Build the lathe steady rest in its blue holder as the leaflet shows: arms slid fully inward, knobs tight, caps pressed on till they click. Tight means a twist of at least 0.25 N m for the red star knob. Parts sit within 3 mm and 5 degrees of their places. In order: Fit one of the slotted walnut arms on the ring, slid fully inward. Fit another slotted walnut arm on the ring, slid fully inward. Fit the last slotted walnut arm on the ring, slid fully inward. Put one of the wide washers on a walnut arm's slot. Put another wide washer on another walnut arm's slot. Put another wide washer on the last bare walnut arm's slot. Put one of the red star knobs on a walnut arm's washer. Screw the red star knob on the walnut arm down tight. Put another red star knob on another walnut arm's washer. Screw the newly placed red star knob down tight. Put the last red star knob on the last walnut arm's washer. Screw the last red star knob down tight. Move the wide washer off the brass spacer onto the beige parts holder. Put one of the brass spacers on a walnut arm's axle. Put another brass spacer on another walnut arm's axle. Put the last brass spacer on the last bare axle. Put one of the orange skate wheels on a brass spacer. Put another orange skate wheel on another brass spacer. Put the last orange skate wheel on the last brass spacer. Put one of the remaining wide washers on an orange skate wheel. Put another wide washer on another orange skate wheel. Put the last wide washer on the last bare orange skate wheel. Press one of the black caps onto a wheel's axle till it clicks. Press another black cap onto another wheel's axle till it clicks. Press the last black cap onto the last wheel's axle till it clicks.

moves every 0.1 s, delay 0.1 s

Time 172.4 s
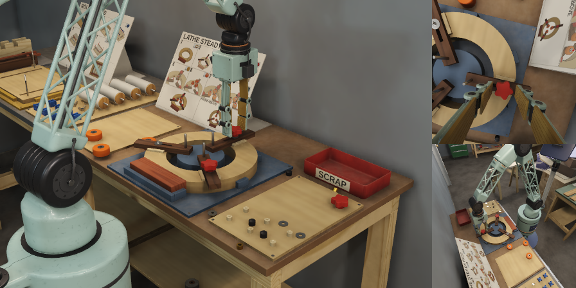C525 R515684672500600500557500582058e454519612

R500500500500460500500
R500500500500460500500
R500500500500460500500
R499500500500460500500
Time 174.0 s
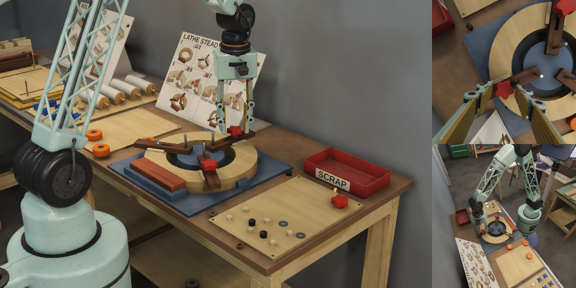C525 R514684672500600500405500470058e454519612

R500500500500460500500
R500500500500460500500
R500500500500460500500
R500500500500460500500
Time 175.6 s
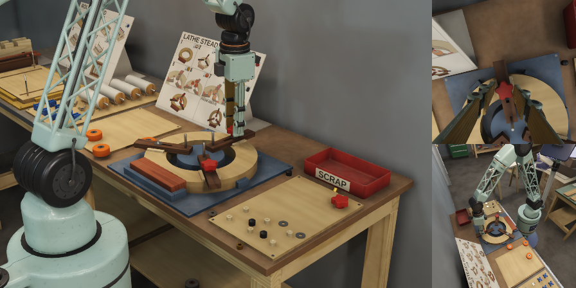C525 R514684673500600500536500407045e454519612

hold
hold
R500500500500501500500
R500500500500514500500
R500500500500530500500
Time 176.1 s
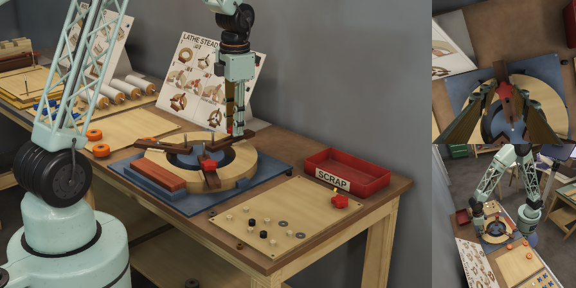C525 R514684673500600500533500406043e454519612

R500500500500538500500
R501500500500540500500
R501500500500540500500
R501500500500540500500
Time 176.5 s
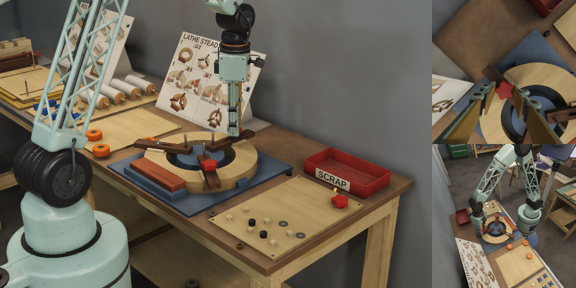C525 R515684673500600500476500403043e454519612

R501500500500541500500
R501500500500541500500
R501500500500540500500
R501500500500540500500
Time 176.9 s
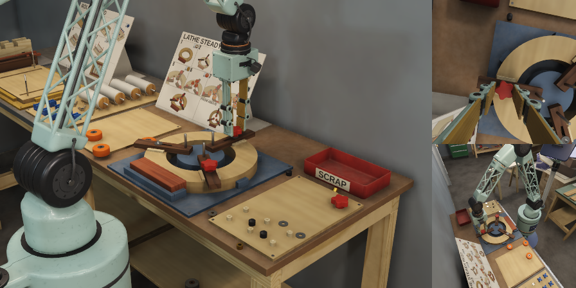C525 R515685672500600500424500435043e454519612

R501500500500540500500
R500500499500540500500
R500500499500540500500
R500500499500540500500
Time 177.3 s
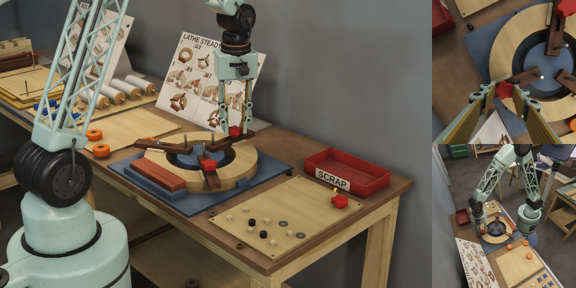C525 R515685672500600500400500491043e454519612

R500500499500540500500
R500500499500540500500
R500500499500540500500
R500500499500540500500
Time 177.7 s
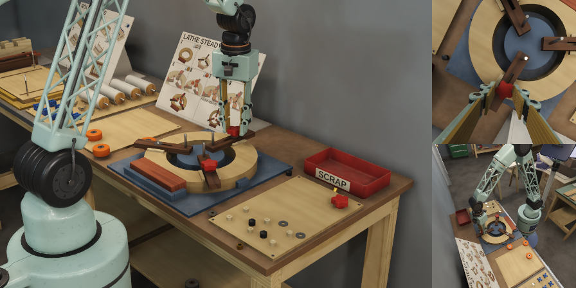C525 R515685672500600500414500551043e454519611

R500500499500540500500
R500500499500540500500
R500500499500541500500
R500500499500540500500
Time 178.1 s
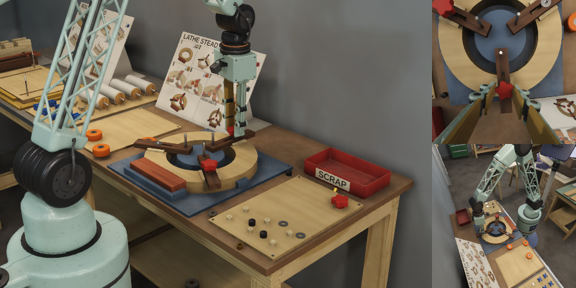C525 R515685672500600500460500591043e454519611

R499500499500540500500
R499500500500540500500
R499500500500540501500
R499500500500540501500
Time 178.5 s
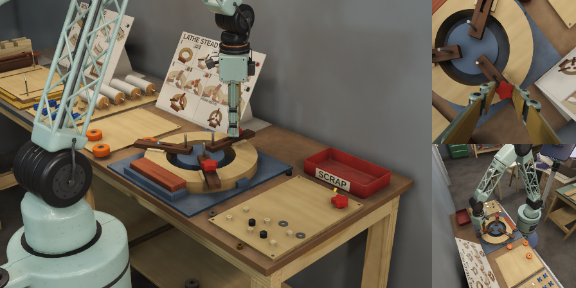C525 R514685672500600500528500596043e454519611

R499500500500540500500
R499500500500540500500
R499500500500541500500
R499500500500541500500
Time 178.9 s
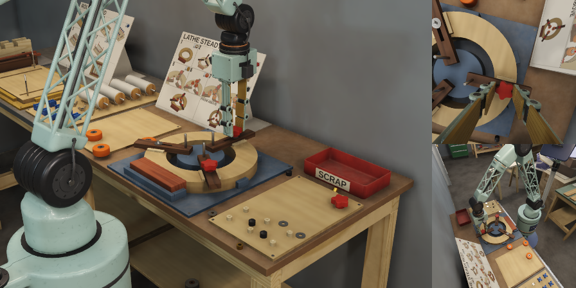C525 R514685672500600500579500562043e453519612

R499500500500540500500
R499500500501540500500
R499500500501540500500
R499500500500540500500
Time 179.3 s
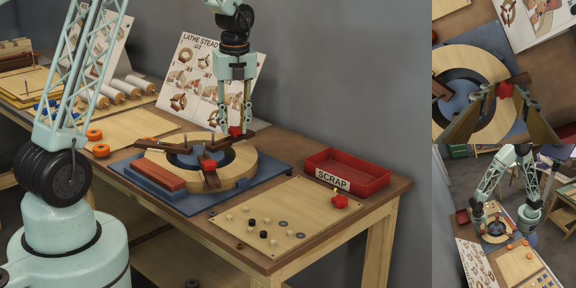C525 R514685672500600500599500512043e453519612

R500500500500540500500
R500500501500540500500
R499500501500532500514
R499500500500516500500
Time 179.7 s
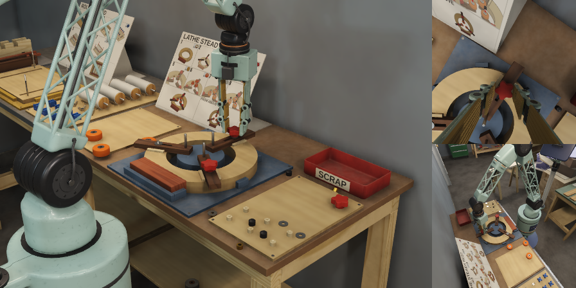C525 R514685672500600500589500454043e453519612

hold
hold
R501500501500492500500
R501500500500476500500
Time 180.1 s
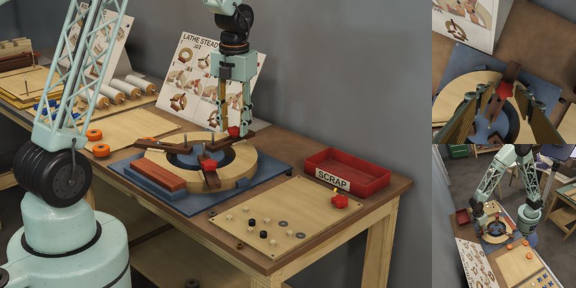C525 R514685672500600500585500448058e453519612

R500500500500464500500
R500500500500461500500
R500500500500461500500
R500500500500461500500
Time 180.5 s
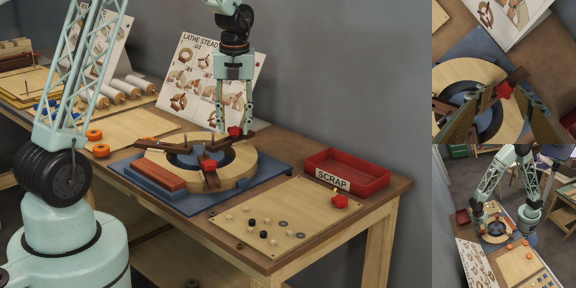C525 R514685672500600500600500498058e453519612

R500500500500461500500
R500500500500461500500
R500500500500461500500
R500500499500461500500
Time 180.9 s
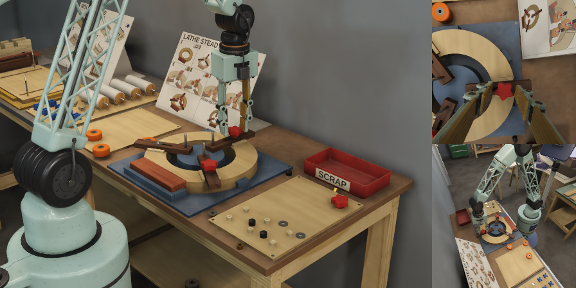C525 R514685672500600500579500562058e453519612

R501500499499461500500
R500500500499461500500
R500500501500460500500
R500500500500460500500
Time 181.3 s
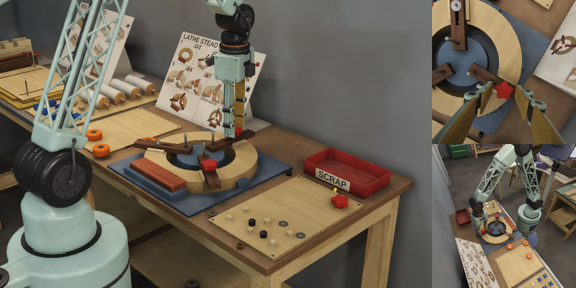C525 R514685672500600500537500593058e454519612

R500500499500461500500
R500500500500461500500
R500500500500461500500
R500500500500461500500
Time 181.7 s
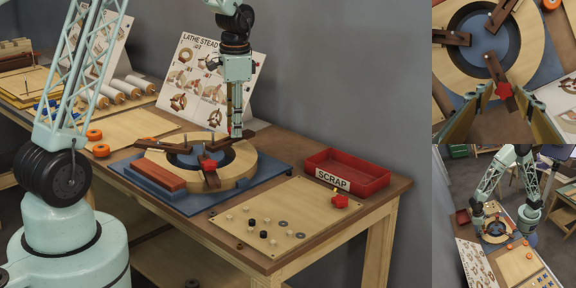C525 R514685672500600500477500597058e454519612

R500500500500461500500
R500500500500461500500
R500500500500461500500
R501500499500461500500
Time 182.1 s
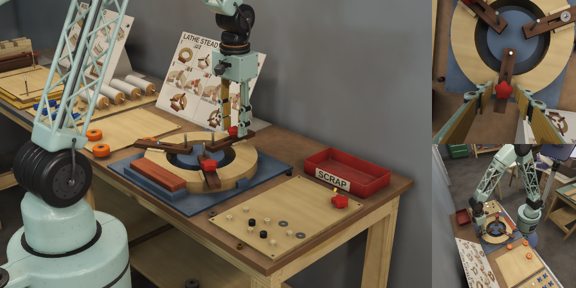C525 R514685672500600500426500567058e454519612

R501500499500461500500
R500500500500461500500
R500500500500461500500
R500500500500461500500
